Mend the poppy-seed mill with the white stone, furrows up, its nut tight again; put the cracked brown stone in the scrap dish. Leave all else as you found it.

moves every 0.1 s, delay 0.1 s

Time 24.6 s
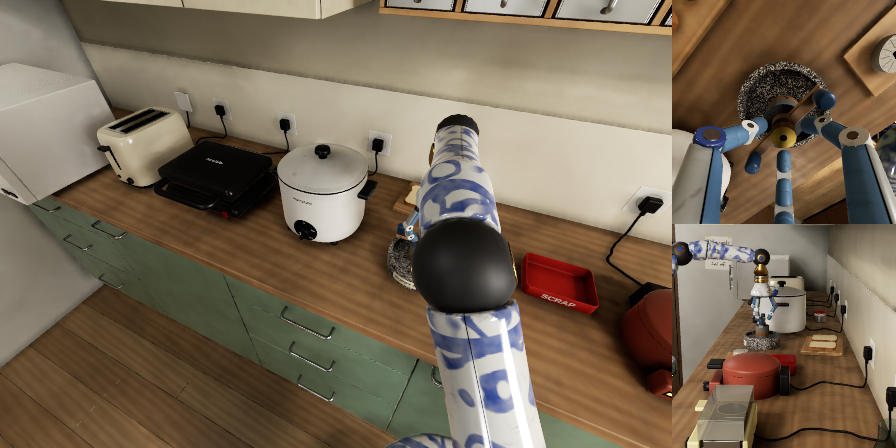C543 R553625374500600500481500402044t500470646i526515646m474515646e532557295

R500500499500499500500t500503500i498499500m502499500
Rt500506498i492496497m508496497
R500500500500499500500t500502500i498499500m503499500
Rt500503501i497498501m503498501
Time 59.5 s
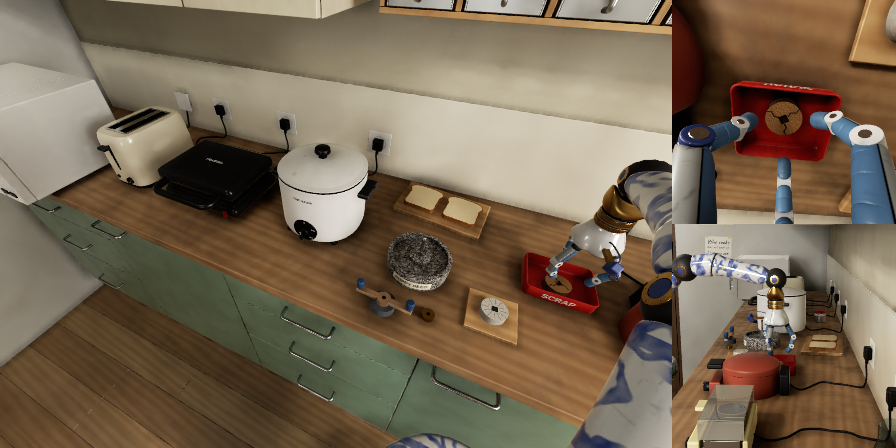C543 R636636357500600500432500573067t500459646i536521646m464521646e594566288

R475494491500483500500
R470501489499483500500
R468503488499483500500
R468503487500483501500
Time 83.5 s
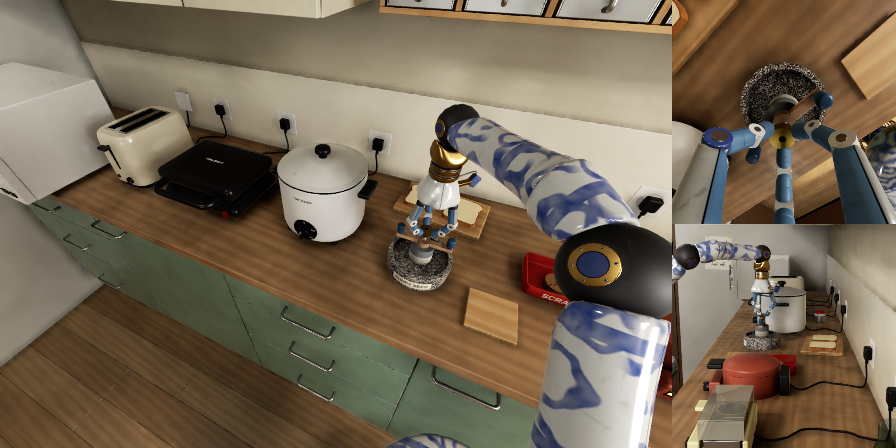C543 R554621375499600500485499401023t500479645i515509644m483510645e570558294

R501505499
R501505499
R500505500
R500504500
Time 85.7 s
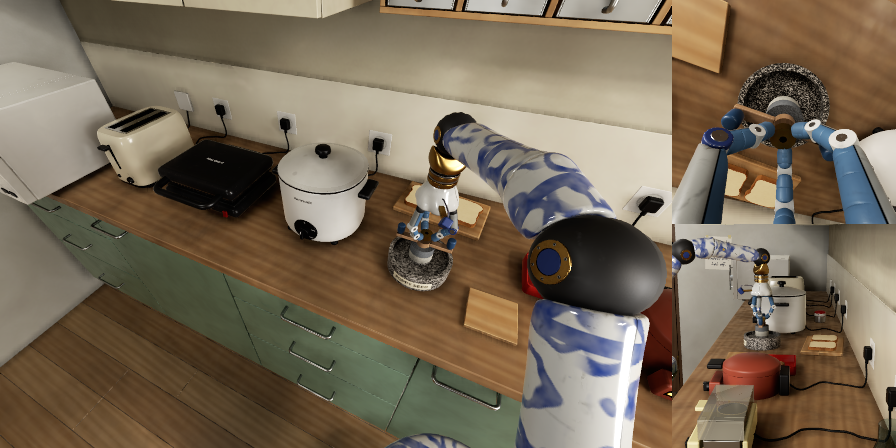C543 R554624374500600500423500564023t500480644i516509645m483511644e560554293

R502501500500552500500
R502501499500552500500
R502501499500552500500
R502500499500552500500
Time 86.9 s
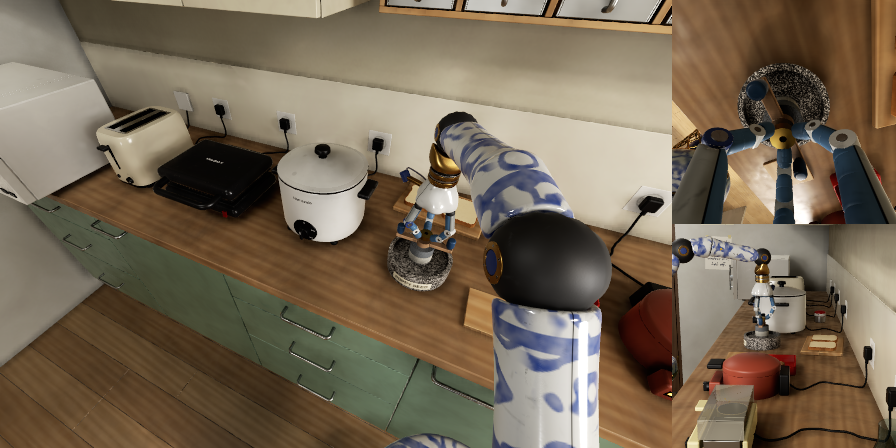C543 R554624375499600500600501510023t500480644i515509645m483510644e549553293

R499500498499552500500
R499500498499552500500t500511496i480494490m517488490
R499500498500551500500
R499500499500550500500
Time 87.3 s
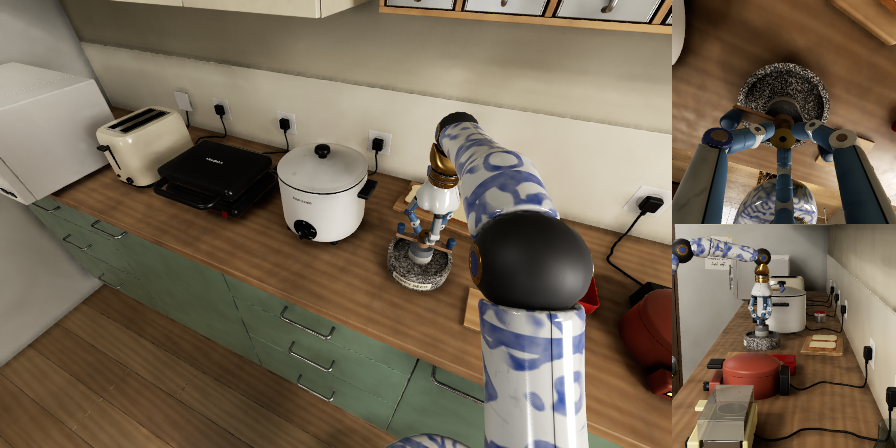C543 R554624375499600500577500436023t500479645i515509645m483510644e545554294

R499500499499542500500
R498500499499531500500
R498500499500517500500
R498500499500506500500
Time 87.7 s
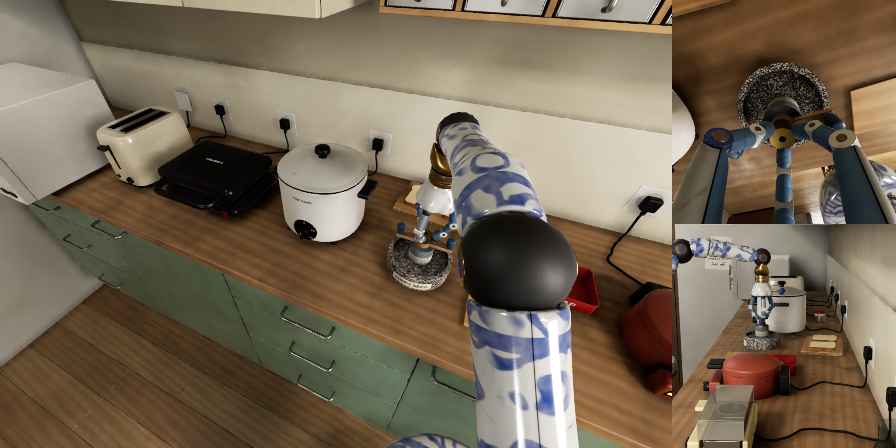C543 R554624374499600500525500403023t500479645i515509645m483510645e542554294

hold
hold
R499501500t500506498i490497496m509494496
R500501500500499500500t500499500i499500500m501500500
R501499500i501500500m499500500
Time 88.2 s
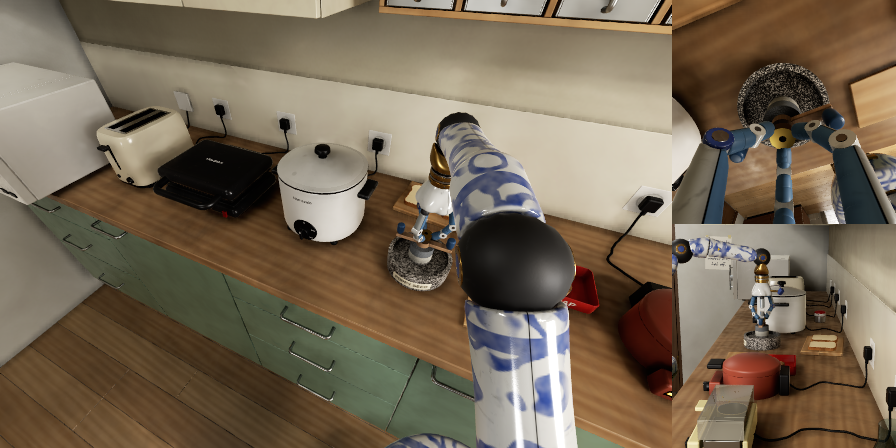C543 R554624374499600500520500402023t500479645i515509645m483510645e542554294

R500499500499498500500t500498500i501501500m499500500
R500499500499491500500t500498500i501501500m499500500
R500499500500482500500t500497500i502501500m498501500
R500499500501467500500t500495500i507504500m495503500
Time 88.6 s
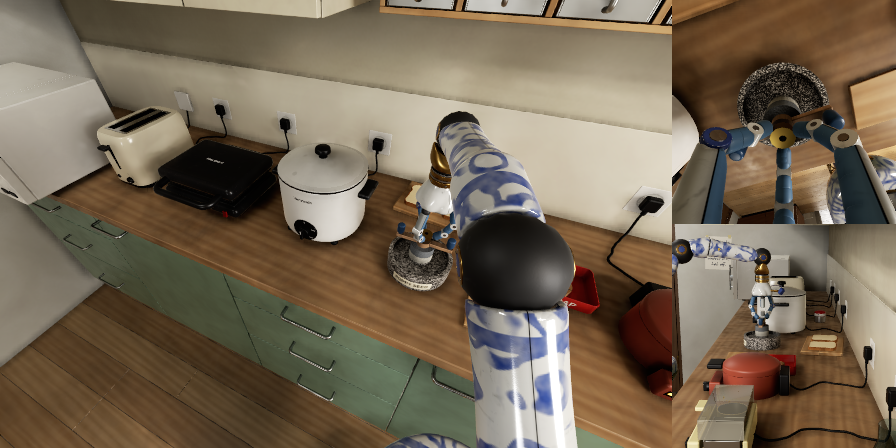C543 R554624374499600499527499404028t500477646i517510645m481511645e543554294

R500499500501454500500t500495501i507504501m494504501
R501500500500448500500i506503501m496503501
R500500500500447500500
R500499500500447500500t500499500
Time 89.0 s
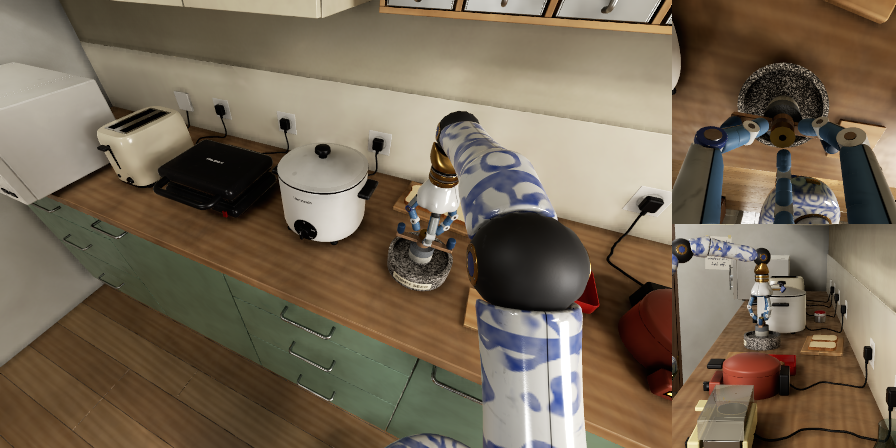C543 R554624375500600500578500438040t500471646i524514646m475514646e546554294

R500499499500447500500t500499500i501501500
R500499500500447500500i501501500m499500500
R500499500500446500500
R500500500500447501500
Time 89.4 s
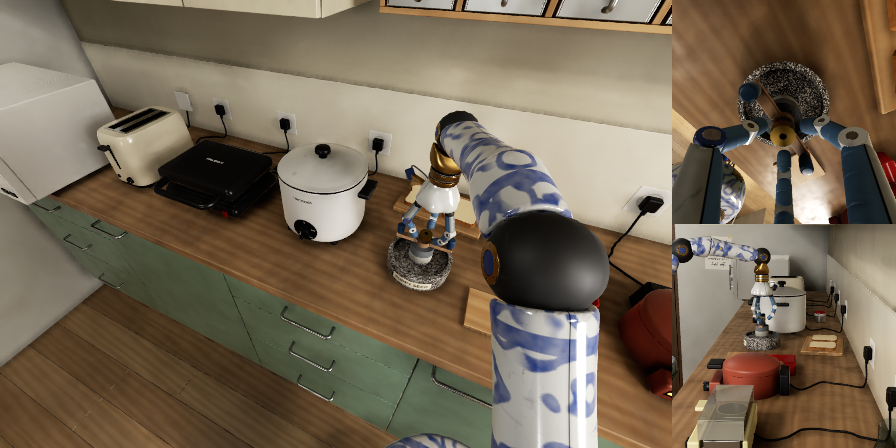C543 R554624375500600500599500514043t500470646i525515646m475515646e549553293

R500500500500447501500
R500500500500447500500
R499500500500447500500
R500500500500447500500
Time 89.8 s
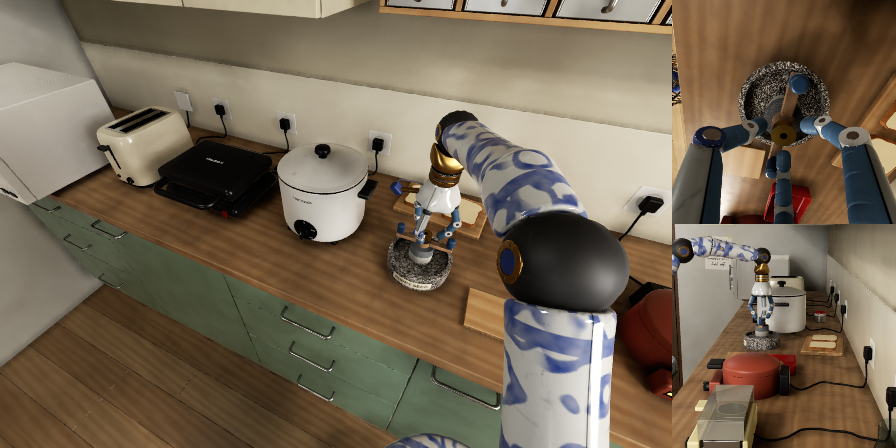C543 R554623375500600500557500582043t500470646i526515646m474515646e553553293

R500500500500447500500
R500500500500447500500
R500500500500447500500
R500500499500447500500
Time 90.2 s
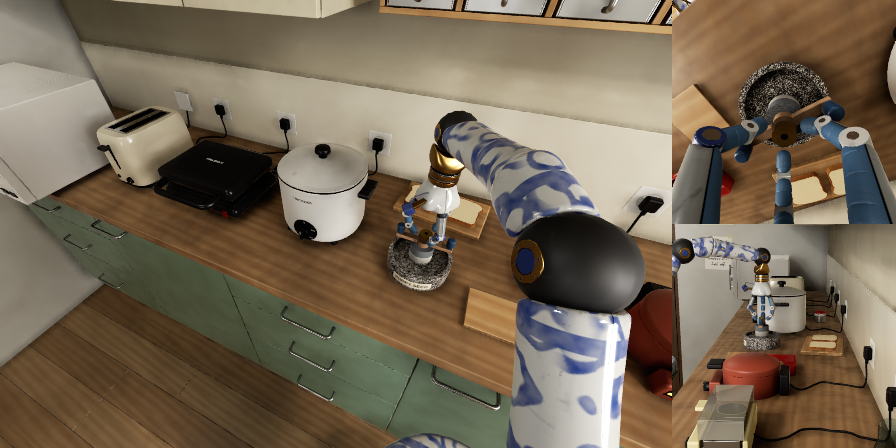C543 R554624375500600500480500598043t500470646i526515646m474515646e557553293

R500500499500447500500
R500500500500446500500
R500500500499446500500
R500500500499447500500
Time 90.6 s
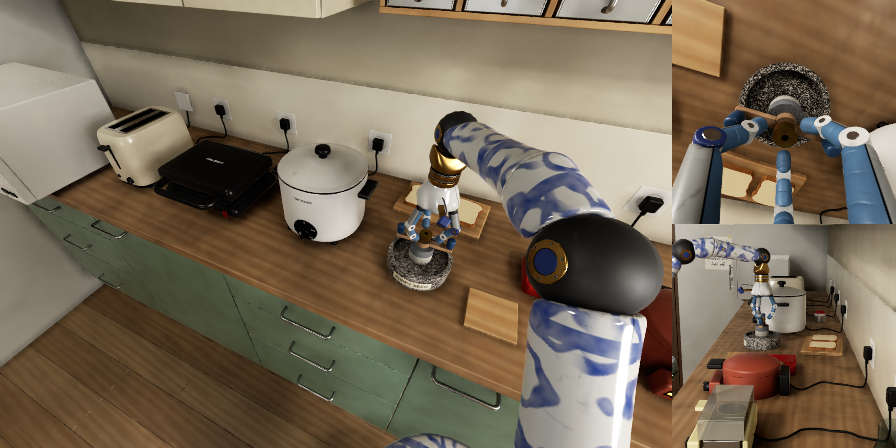C543 R554624375500600500415500553043t500470646i526515646m474515646e560554293

R500500500500447500500
R500500500500447500500
R499500500500447500500e513504501
R500501500500447501500
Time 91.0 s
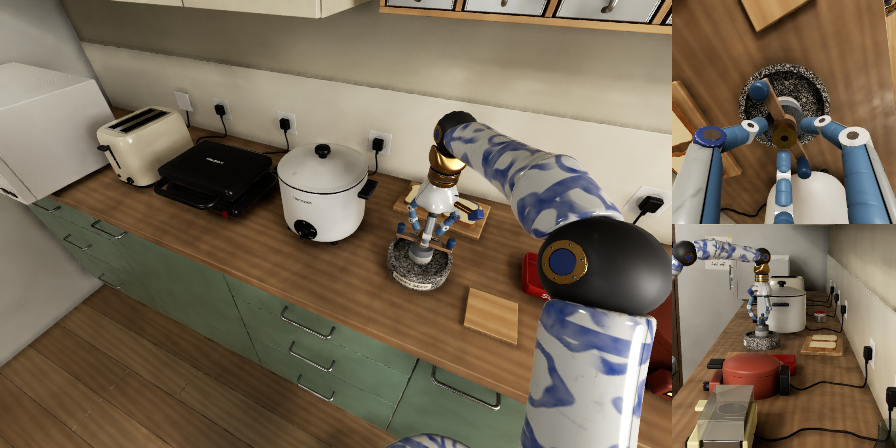C543 R554624375500600499403500474043t500470646i526515646m474515646e564555294

R501501500500449501500
R500501500500457500500
R499501500500468500500
R500500500500482500500
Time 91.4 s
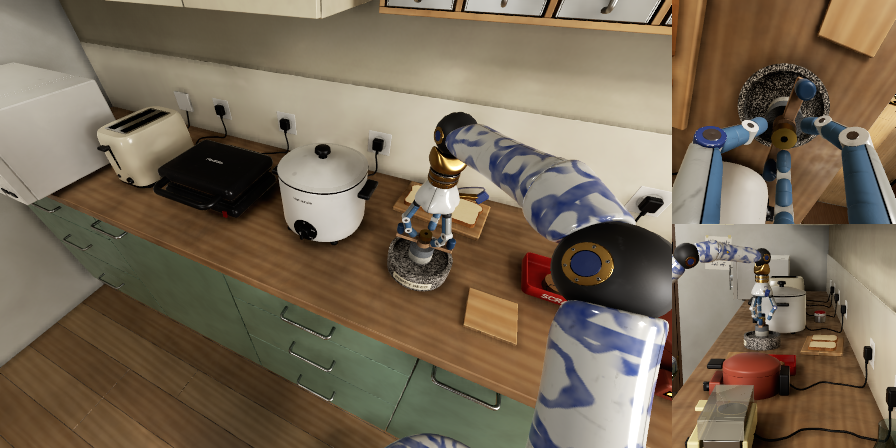C543 R554624375499600499447499415043t500470646i526515646m474515646e569557294

hold
hold
hold
Rt500505500i496497500m505498500
R500500499500501500500t500510500i492495500m509495500
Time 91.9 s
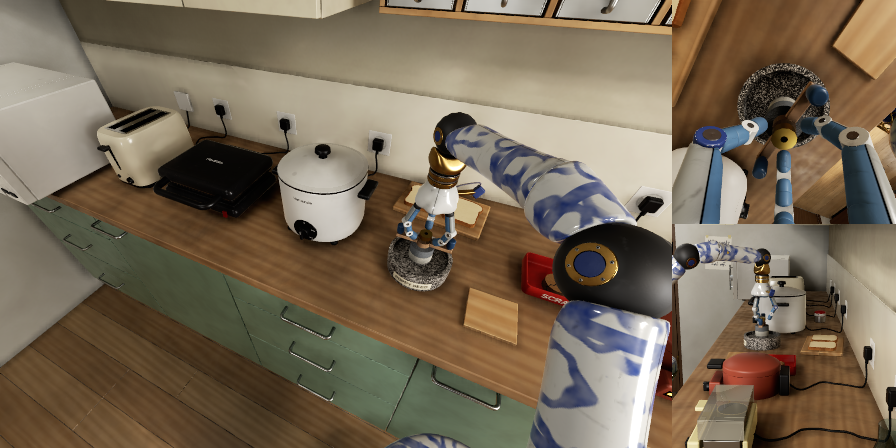C543 R554624375500600500461499408043t500470646i526515646m474515646e570558294

Rt500504499i495497499m505497499
R500500500500501500500t500501500i499500500m501500500
Rt500503500i497498500m503498500
R500500500500503500500t500505499i494497498m506496498
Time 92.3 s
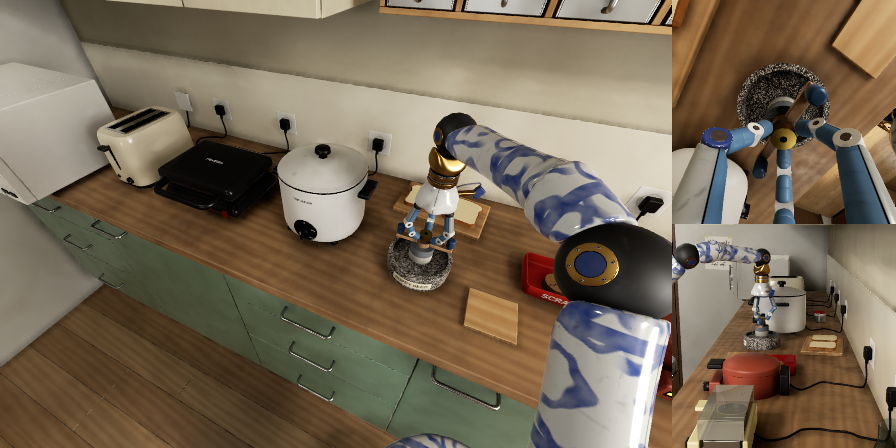C543 R554624375500600500460499409031t500476646i520512646m480512646e570558294

R500499500500514500500t500511496i487492494m514492494
R500499500500527500500t500514494i483490491m518490490
R500499500500539500500t500510495i488493494m513492493
R500499499500548500500
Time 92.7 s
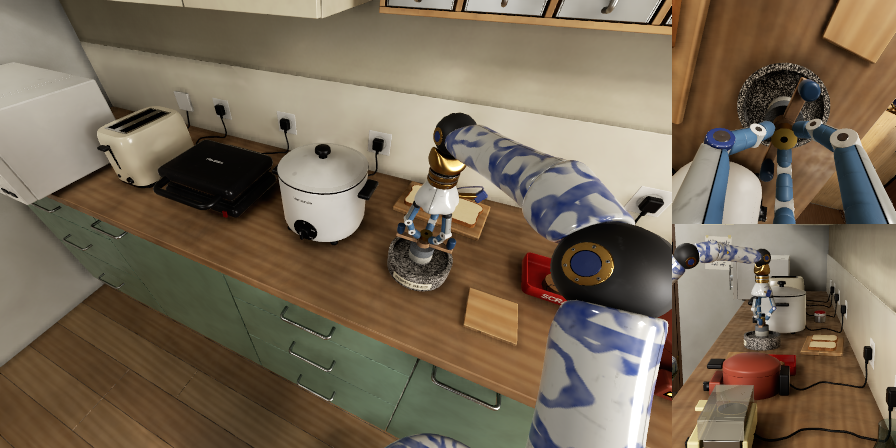C543 R554624375499600499441499419023t500480646i517509645m483510646e569557294

R500499499500552500500t500511495i485493493m514490492
R500499499500552499500t500513494i483492491m516489491
R500499500500552499500t500515493i482491490m518488489
R500499500500552500500
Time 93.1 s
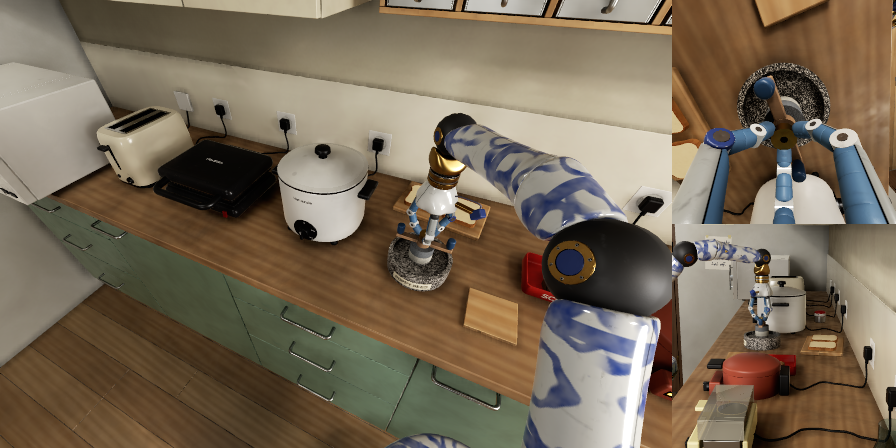C543 R554625374500600499402499482023t500480645i517509645m483510646e565555293

R500499500500552500500
R500499499500552500500
R500499499500553500500
R500499500500553500500
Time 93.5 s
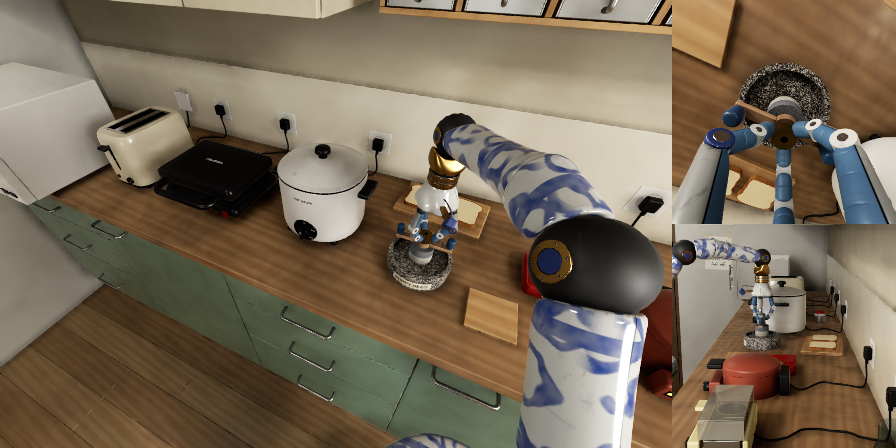C543 R554625374499600500419500558023t500480645i517509645m483509645e561554293

R500499500500552500500
R500499499500552500500
R500499499500552500500
R500499500500552499500
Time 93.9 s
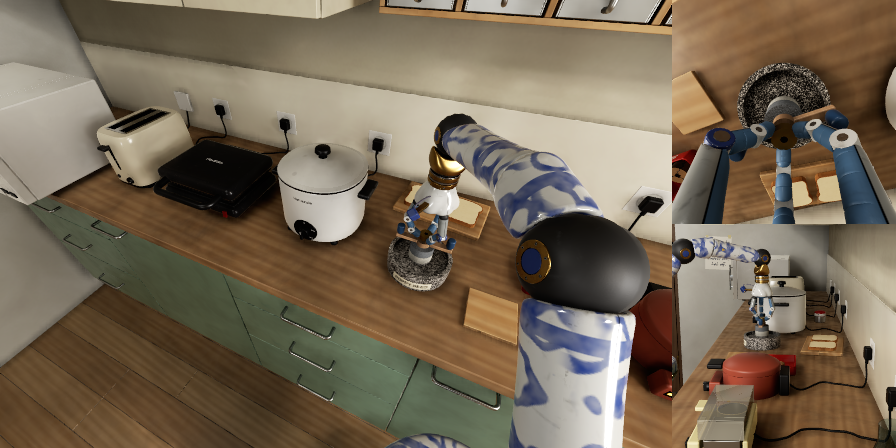C543 R554625374499600500485500599023t500480645i517510645m483509645e557553293

R500499500500552499500
R500499500500552500500
R500499500500552500500
R500499499500553500500
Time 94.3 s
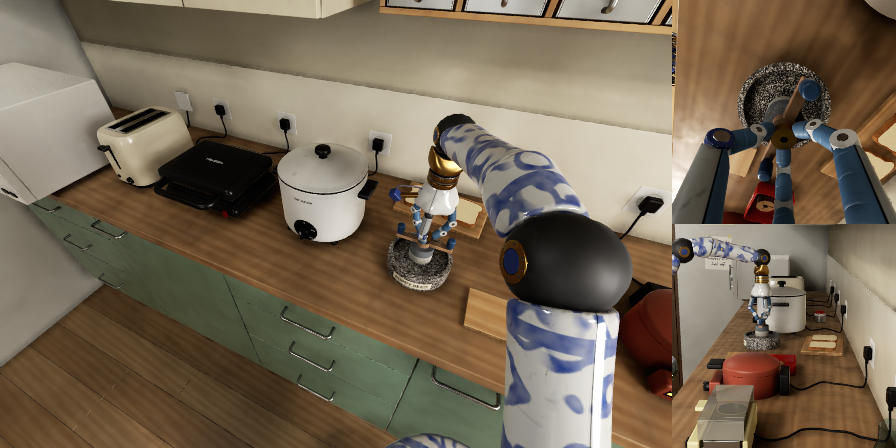C543 R554625375500600500560500580023t500480645i517509645m483509645e553553293

R500499499500553500500
R501499500500552500500
R500499500500552500500
R500499499500552500500
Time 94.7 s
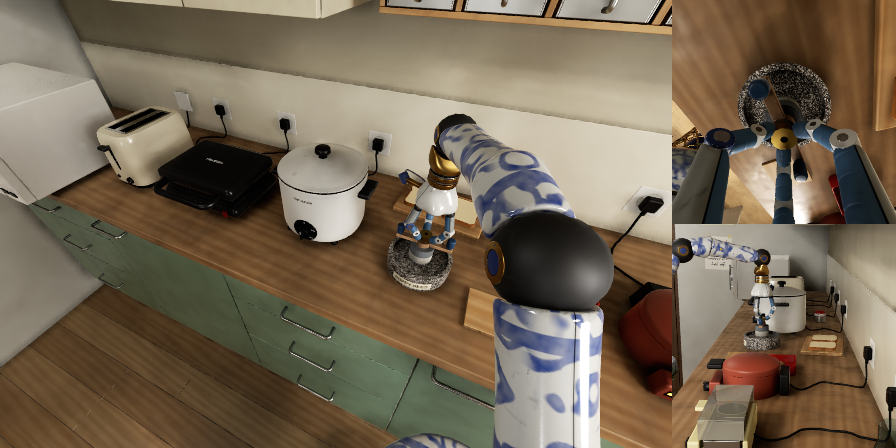C543 R554625374499600500599501512023t500480645i517509645m483509645e549553293

R500499499500552500500
R500499500500553500500
R500499500500553500500
R500499500499550500500
